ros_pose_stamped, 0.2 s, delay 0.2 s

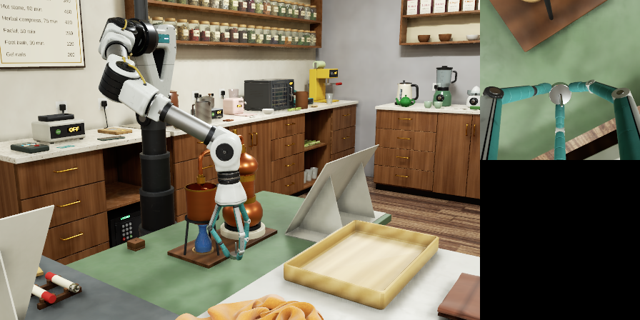R 596 -460 781, 7 3 -100, 95 30 7, 30, tips 0 -21 198, 19 11 199, -18 10 199. Base. Camera 1145 -1545 1292, -43 88 -20, 90 44 -1
pose: {position: {x: 0.5958, y: -0.4599, z: 0.7813}, orientation: {x: 0.590, y: 0.807, z: 0.030, w: 0.020}}
gripper: {position: 0.0302}
thumb: {thumb_x: 0.0000, thumb_y: -0.0215, thumb_z: 0.1983}
index: {index_x: 0.0191, index_y: 0.0109, index_z: 0.1991}
middle: {middle_x: -0.0182, middle_y: 0.0104, middle_z: 0.1991}
base: {forward: 0.0000, left: 0.0000, turn_left: 0.000}

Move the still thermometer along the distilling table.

pose: {position: {x: 0.5646, y: -0.4801, z: 0.8770}, orientation: {x: 0.619, y: 0.784, z: 0.028, w: 0.020}}
gripper: {position: 0.0152}
thumb: {thumb_x: 0.0000, thumb_y: -0.0090, thumb_z: 0.1951}
index: {index_x: 0.0016, index_y: 0.0010, index_z: 0.1934}
middle: {middle_x: -0.0010, middle_y: 0.0014, middle_z: 0.1935}
base: {forward: 0.0001, left: -0.0003, turn_left: 0.000}
